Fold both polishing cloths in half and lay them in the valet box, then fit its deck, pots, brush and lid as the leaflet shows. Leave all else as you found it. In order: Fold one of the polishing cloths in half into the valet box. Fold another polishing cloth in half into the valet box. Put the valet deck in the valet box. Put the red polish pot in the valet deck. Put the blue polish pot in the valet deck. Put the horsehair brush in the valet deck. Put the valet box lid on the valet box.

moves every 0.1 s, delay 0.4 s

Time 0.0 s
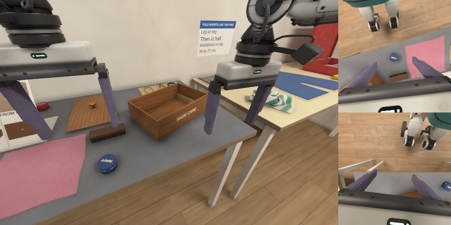C533 R543560322500600500404500471128e604489278 L451550307500600500404500471128e402494251 E483533

hold
R500498500 L500498500
R500492500e500492500 L500492500e500492500
R500484500e500484500 L500484500e500483500
R500478500e500479500 L500478500e500479500
R500475500e499478499 L500474500e501478500
R500476500e499479499 L500477500e501479500
R500480500e500480500 L500480500e500480500
R500481500e500480500 L500481500e500480500
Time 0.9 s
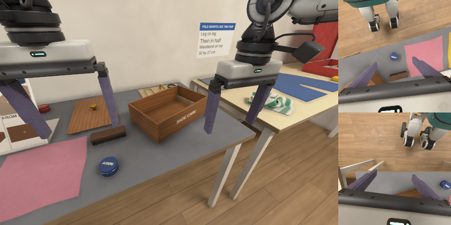C533 R543559322500600500404500471128e604490278 L451549307500600500404500471128e402495251 E483533

R500480500e500480500 L500480500e500480500
R500480500e500480500 L500480500e500480500
R500481500e500480500 L500481500e500480500
R500482500e500481500 L500482500e500481500
R500486500e501482501 L500485500e499483501
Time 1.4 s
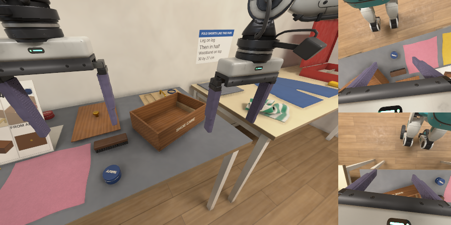C533 R543558322500600500404500471128e603489278 L451548307500600500404500471128e403494251 E483533

R500492500e501488502 L500492500e498488501
R500498500
hold
hold
R500499500
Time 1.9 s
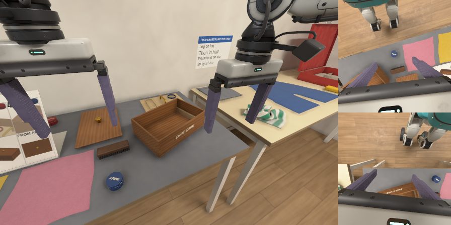C533 R543559322500600500404500471128e603490278 L451549307500600500404500471128e402495251 E483533

hold
E512509
E535527
E558544
E565549
E550538
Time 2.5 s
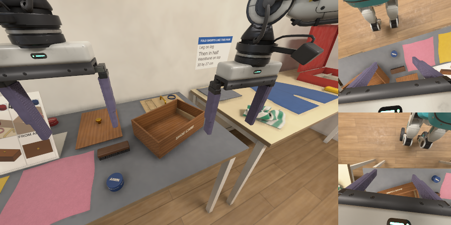C533 R543560322500600500404500471128e604489278 L451550307500600500404500471128e402494251 E483533

hold
hold
hold
hold
hold
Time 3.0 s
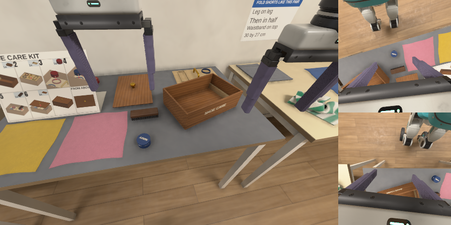C545 R566555310500600500400500497128e613485251 L474545319500600500400500497128e412490278 E499545

hold
R500500500500500500460 L508504503500491499460
R500500500500500500460 L516510507500481498460
R500500500500500500460 L524515510501473498460
L528517512501467497500e521497506
R500500500500500500460 L530518513500464496460e523497505
R500500500500500500460 L531517513500464496460
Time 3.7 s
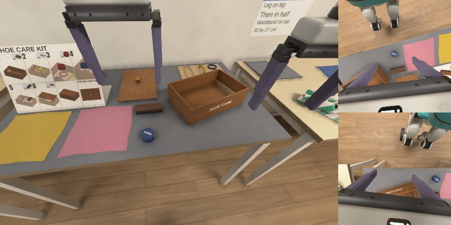C546 R568555308500600500400500499128e614485249 L477546320501600500400501494128e414490281 E500546

R500500500500500500466 L530518513500464496460
L530518512499464496500
L530518512499464495500
L531518513499464495500e526502504
L531518513498464495500
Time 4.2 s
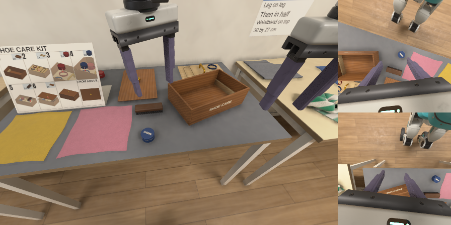C546 R568555308500600500400500499061e614484249 L492554327505600502422505438088e426489284 E500546

L531517513498464495500
L530518513497464495500
L529517512497465495500
L525515510498471495500
L519511508498478496500
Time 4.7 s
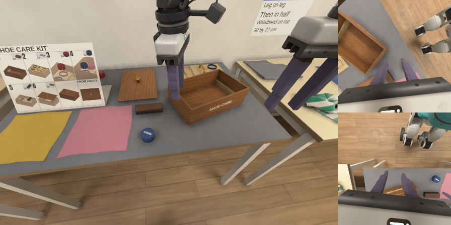C546 R568555308500600500400500499048e614484249 L508565334511599504480506402048e440491288 E500546

L510506505499487498500
L503501502
hold
hold
hold
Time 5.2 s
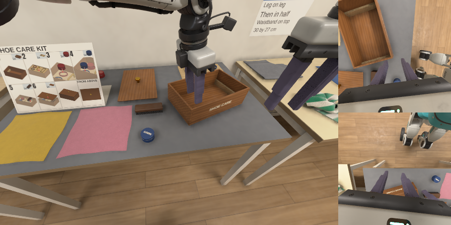C546 R568555308500600500400500499048e614484249 L523573340516599506537500407048e453497290 E500546

R501499501
R504498502501502501500
R508496504502504502500
R513494505503506502500e507502490
R517491507504508503500e509503486
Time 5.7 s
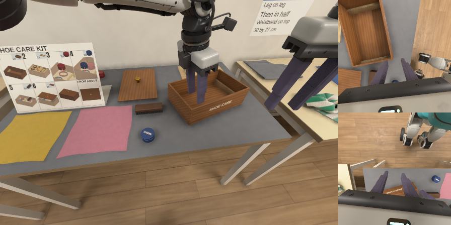C546 R568555308500600500400500499048e614484249 L523573340516599507541500409048e454497290 E500546

R521490508505509504500e511507483
R525489508506511505500e513510481
R529488509506513507500e515512479 L500500500
R532489508507513508500e517516479
R535491508507514508500e518520478
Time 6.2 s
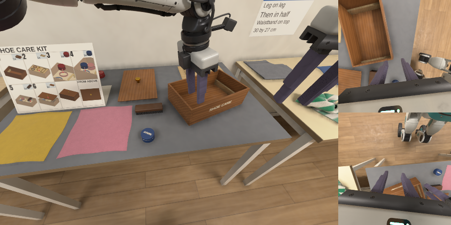C546 R574552311496600506401495510048e617486245 L523574340516599507541500409048e454497290 E500546

R536493507507515510500e517523479
R536496507506515511500e517527481
R535500507506515512500e516531484
R534504507505515513500e515534486
R530508508505513514500e514537491
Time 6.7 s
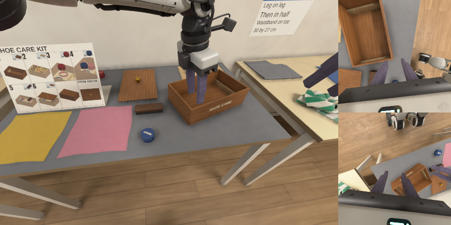C546 R589547315485597519407480530048e626495234 L523574340516599507541500409048e454497290 E500546

R525513511504512515500e513541497
R519518514503511516500
R511521518502508515500e507540508
R502523521500506515500e504538516 Le501498498
R494525524498505515500e501539522
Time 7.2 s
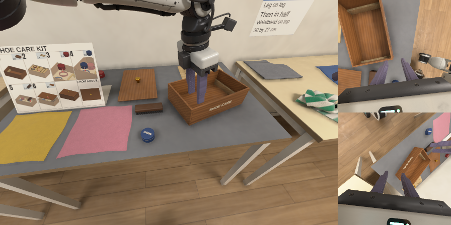C546 R609548320467587537429451551048e635513225 L523573340516598507541500409048e454497290 E500546

R486527527496504514500e498536529 Le501498500
R478530528493502512500e494532534
R469529529490500511500e490526540
R463530527487500509500e487519543
R459528524485499506500e484511544
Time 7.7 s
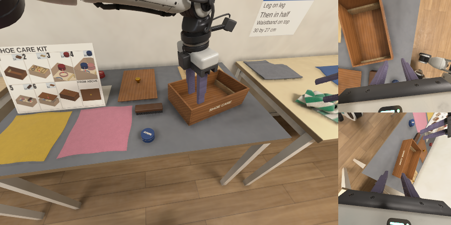C546 R611561331448574542454434559048e638536232 L523574340516598507541500409048e454496290 E500546

R457525520484498502500e481504546
R458521517484498499500e479498544
R460517515484498496500e476494542
R465512513485499492500e475488539
R470507511487499490500e475483534
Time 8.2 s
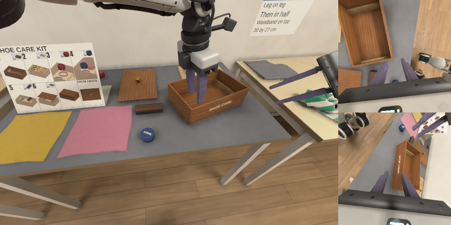C546 R592576346435572525464443574048e632549254 L523574340515599507541500409048e454496290 E500546

R476502510490500488500e475479532
R481498509491501487500e475477527
R487495508493501486500e476478523
R491493508495502486500e477477518
R494491508496503486500e478477514
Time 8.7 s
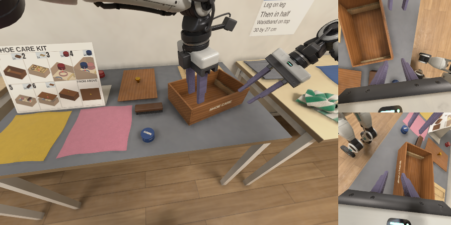C546 R573583353445583501457470585048e618544277 L523573340515599507541500409048e454496290 E500546

R498489507497503487500e479479512
R500487506499503489500e483480510
R501488505500503490500
R501490504500503492500
R501493503500502494500
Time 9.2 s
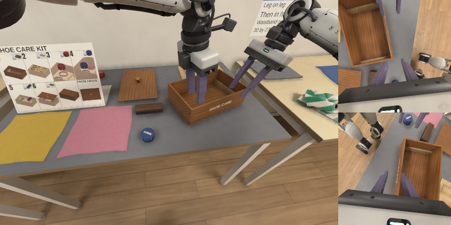C546 R567580357466594493455491589048e605531290 L523574340515599507541500409048e454496290 E500546

R501494502500502496500
R500497501500501498500
hold
hold
B500500502
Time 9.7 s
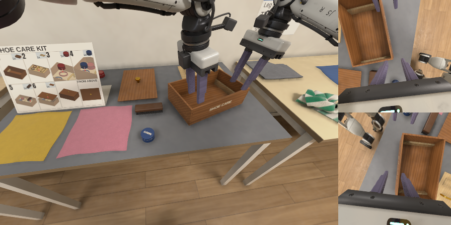C546 R567574360483598493459499591048e597523293 L523573340516599507541500409048e454496290 E500546

B501500508
R500500500 B503500518
B505500529
R499500501 B507500540
L499500500 B509500549
R498500500 B510501557
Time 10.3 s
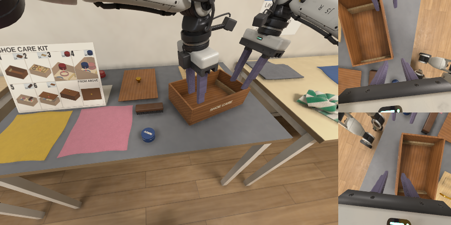C546 R567573360484598493460500591048e596523293 L523573340516599507541500409048e454496290 E500546

L499500501 B511501564
B512501570
R500500501 L499500500 B513501574
R500500501 B513501577
B513501578
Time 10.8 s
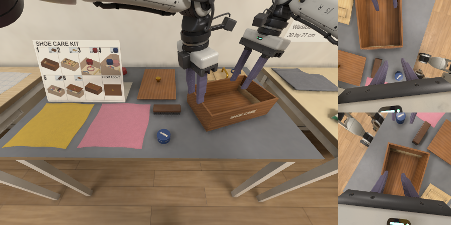C546 R567573360484598493460500591048e596523293 L523573340516599507541500409048e454496290 E500546

B513501578
B513501576
B512501572
B511500567
B511500561
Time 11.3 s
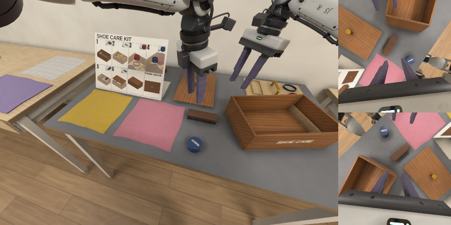C546 R567573360484598493459500591048e596523294 L523573340516598507541500409048e454496290 E500546

B510500554
B508501545
R501500499 B506501535
L501500499500500500500 B504500525
B502500514
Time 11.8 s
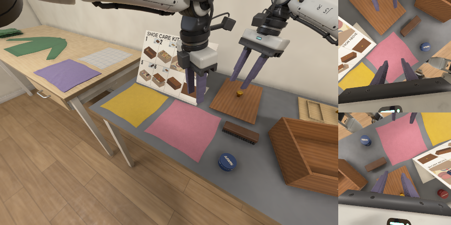C546 R567573360484598493459500591048e596523294 L523573340516598507541500409048e454496290 E500546

R502500500 L502500500 B502500507
B506500512
B514500526
R498501501 B522501542
R497501502 L498501502 B528501555
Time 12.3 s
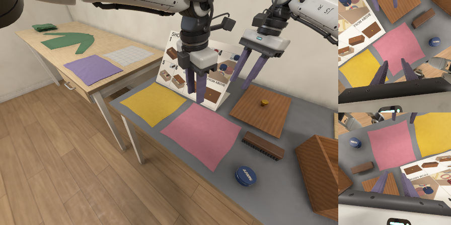C546 R567573360484598493459500591048e596523293 L523574340516598507541500409048e454496290 E500546

L498500501 B533502564
R499500500 B536502569
B536502570
B534502566
B530502559
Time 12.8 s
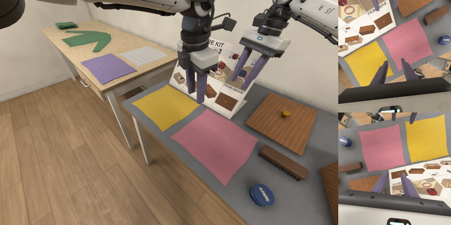C546 R567573360484598493460500591048e596523293 L523573340516598507541500409048e454496290 E500546

B524502549
B517501535
R501499499 B510500519
R502499499
R503500499 L502500499
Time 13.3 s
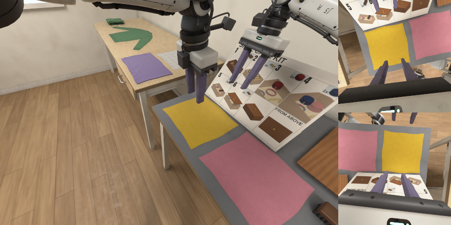C546 R567573360484598493459500591048e596523293 L523573340516598507541500409048e454496290 E500546

hold
hold
hold
R501510499 L501510499
R502522498 L502522498
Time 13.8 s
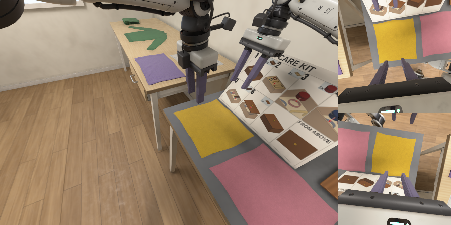C546 R567573360484598493460500591048e596523293 L523573340516598507541500409048e454496290 E500546

R504536497 L503536497
R504545497 L504546496
R504550496 L505550496e502524512
R504549496 L504548496e503526512
R503539497 L503539497
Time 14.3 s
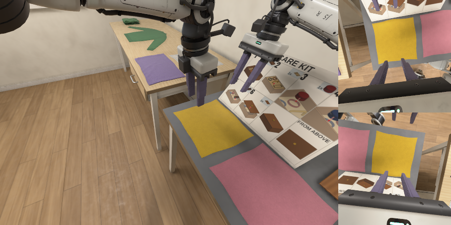C546 R568578359484598493459500591048e598525293 L524578340516598507540500409048e454498291 E500546

R503526498 L502527498
R502513499 L502513499
hold
hold
hold
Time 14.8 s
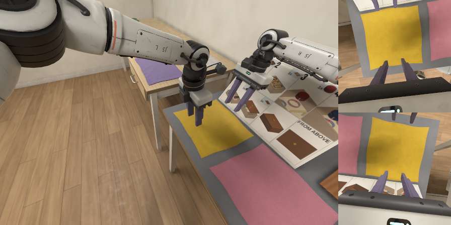C546 R570603357484598493459500591048e604536290 L526603338516599507541500409048e456509296 E500546

R499514500500501499500 L499514500500501500500e496513505
R499527500 L498528500e495525509
R499528500 L499528501
R499519500 L500519501
R500511499 L500512499
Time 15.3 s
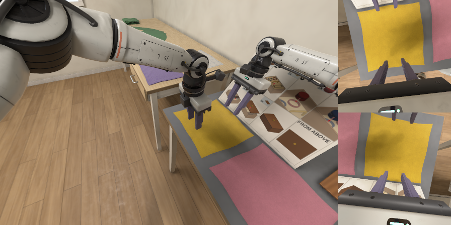C546 R570607357484598493460500592048e604538290 L526607338516598507540500409048e457511296 E500546

R500507500 L500508500
R500504500
hold
hold
R500504500499500500493 L500505500500501500493
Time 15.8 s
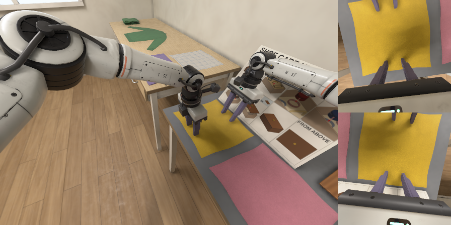C546 R570618357485599493460500592048e603543291 L526617338516598507540500408048e456520299 E500546

hold
L500504500500500500500
R500504500500500500504 L500505500500500500504
L499505500500500500493
R501504500499500500493
hold
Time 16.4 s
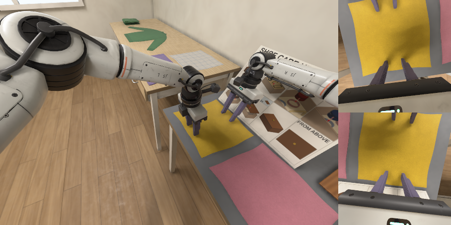C546 R570618357485599493460500592048e603543291 L526618338516598507539500408042e456520300 E500546

L499505500500500501504
R501504500500500500504 L499505500500500501493
R501504499500500500493
hold
L499505501500500500493
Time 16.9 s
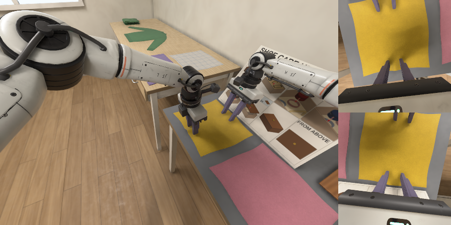C546 R570618357485599493460500592040e603543291 L526617338517598507540500408035e456520300 E500546

R500504500499500500493
L499505501500500500493
R500504501500500500493
L499505500500500501493
R501504500500500500494
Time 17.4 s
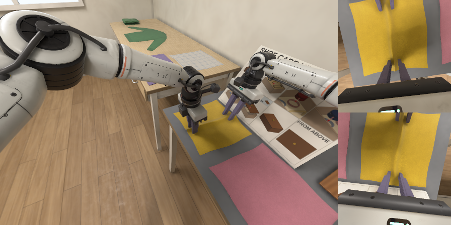C546 R570618357485599494460500592029e604543291 L526618338516598507540500408023e456520300 E500546

L499505500499501501496
R501504500499500500496
L500504500500500500497
R501504500500500500497
hold
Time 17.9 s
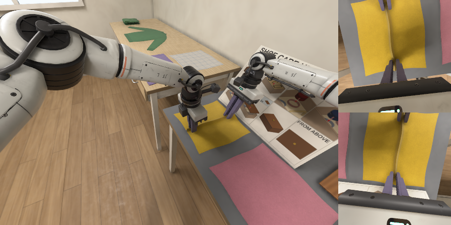C546 R570618357485599494460500592011e603543291 L526617338516598508540501408005e456520299 E500546

hold
R501504499499500500500
L500505499499500500504
R501504499499500500504
hold
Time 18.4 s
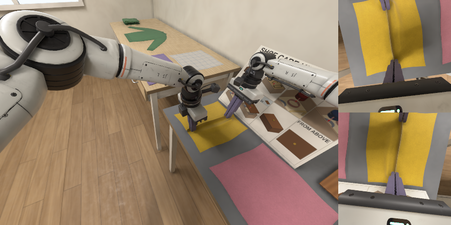C546 R570618357484599494461499592002e604543291 L526617338516598508540500408002e456520299 E500546

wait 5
Le499504501
Le495510503
Le491517505
Le489520505
R501500499 L500500499e489517504
R501490499 L500490499e492506502
